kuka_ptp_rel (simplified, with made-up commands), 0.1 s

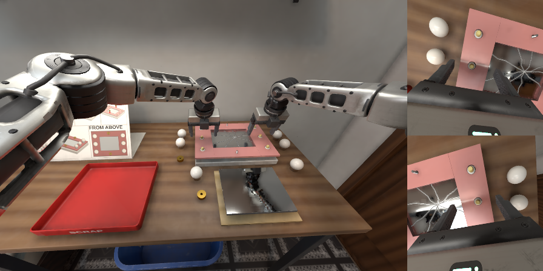R joints 101 25 -111 61 -80 65 26, 635 -188 849, 29 5 -96, 15 -99 -1, 90. L joints 105 8 -116 64 99 -67 62, 599 56 849, 30 4 -95, 14 -99 0, 90. Torso joints 286. Base. Head 6 36. Camera 127 9 1176, 81 8 -58, 10 -100 0

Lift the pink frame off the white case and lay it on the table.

R: PTP_REL {A1 -0.53, A2 -0.04, A3 -0.11, A4 0.00, A5 -0.27, A6 -0.53, A7 0.15}
L: PTP_REL {A1 -0.55, A2 -0.06, A3 -0.11, A4 -0.03, A5 -0.43, A6 0.40, A7 0.24}
